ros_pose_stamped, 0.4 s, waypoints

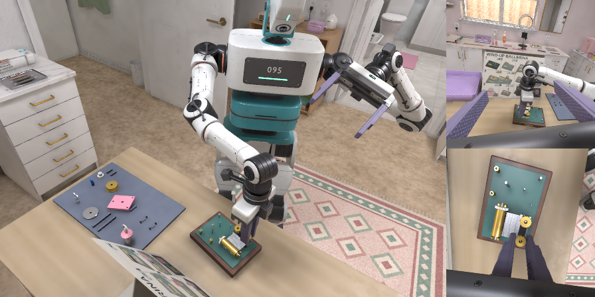R 601 -56 869, 0 0 -100, -82 57 0, 19. L 450 132 1192, 72 -63 -30, -56 -77 29, 128. Base. Camera 1086 -131 1562, -78 -2 -62, -7 100 6
right_pose: {position: {x: 0.6012, y: -0.0562, z: 0.8693}, orientation: {x: 0.461, y: -0.887, z: 0.000, w: 0.002}}
right_gripper: {position: 0.0195}
left_pose: {position: {x: 0.4504, y: 0.1323, z: 1.1918}, orientation: {x: 0.789, y: -0.164, z: 0.515, w: 0.292}}
left_gripper: {position: 0.1280}
base: {forward: 0.0000, left: 0.0000, turn_left: 0.000}

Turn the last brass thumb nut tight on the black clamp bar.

right_pose: {position: {x: 0.6006, y: -0.0562, z: 0.8687}, orientation: {x: 0.446, y: -0.895, z: 0.000, w: 0.002}}
right_gripper: {position: 0.0345}
left_pose: {position: {x: 0.4502, y: 0.1322, z: 1.1918}, orientation: {x: 0.789, y: -0.164, z: 0.515, w: 0.292}}
base: {forward: -0.0002, left: 0.0000, turn_left: 0.000}
